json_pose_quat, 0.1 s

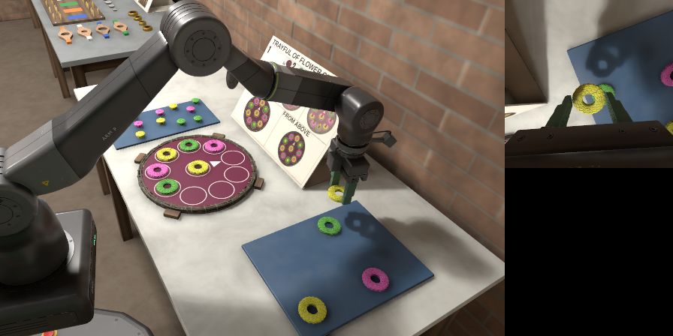R 753 17 96, 0 0 -100, -1 -100 0, 57. Base. Camera 331 -606 739, 23 74 -63, 96 -26 4
{"arm": {"position": [0.753, 0.017, 0.096], "rotation": [0.000, 1.000, -0.007, 0.002], "gripper": 0.057}, "base": [0.000, 0.000, 0.000]}

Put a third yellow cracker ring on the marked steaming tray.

{"arm": {"position": [0.720, 0.064, 0.098], "rotation": [0.000, 1.000, -0.007, 0.000], "gripper": 0.055}}
